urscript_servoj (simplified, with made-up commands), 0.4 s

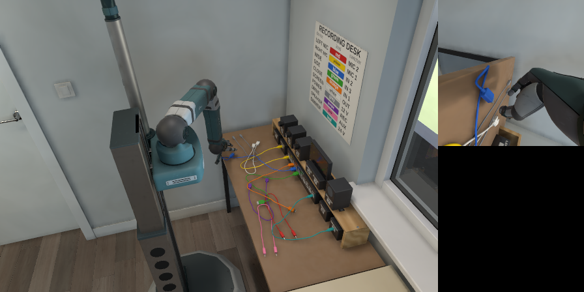R joints -60 86 93 -59 -65, 370 487 55, 76 22 -62, -28 96 0, 17, tips 15 24 124, 15 69 125, 7 44 74. Torso joints 804. Base. Camera 86 -1004 1219, 11 79 -60, 98 -20 -9
servoj([-1.0449, 1.4978, 1.6193, -1.0304, -1.1331])
rq_move(209)
set_thumb([0.015, 0.024, 0.124])
set_index([0.015, 0.069, 0.125])
set_middle([0.007, 0.044, 0.074])
set_torso([0.804])
set_base([0.000, 0.000, 0.0000])

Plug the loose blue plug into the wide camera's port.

servoj([-1.0425, 1.4850, 1.6329, -1.0315, -1.1344])
set_index([0.015, 0.070, 0.125])
set_base([0.000, 0.000, -0.0003])
